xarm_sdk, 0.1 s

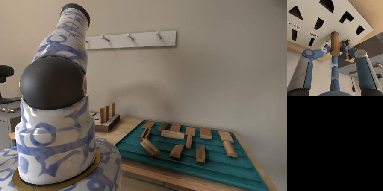R 489 460 120, 19 24 -95, -34 93 17, 21, tips 0 -22 147, 19 11 147, -10 5 144. Base. Camera -145 -261 314, 93 35 -15, 35 -93 3
arm.set_servo_cartesian([488.5, 459.7, 120.1, 169.9, 15.0, -162.7])
arm.set_gripper_position(125)
arm.move_thumb(0.0, -21.6, 146.7)
arm.move_index(19.0, 11.3, 146.9)
arm.move_middle(-10.4, 5.2, 143.8)
base.move(0.0, 0.0, 0.0)

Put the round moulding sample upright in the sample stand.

arm.set_servo_cartesian([488.6, 459.8, 119.5, 169.9, 14.9, -162.7])
arm.set_gripper_position(152)
arm.move_thumb(0.0, -23.3, 145.7)
arm.move_index(20.7, 12.1, 145.9)
arm.move_middle(-13.7, 7.4, 143.7)
base.move(-0.1, 0.1, 0.0)
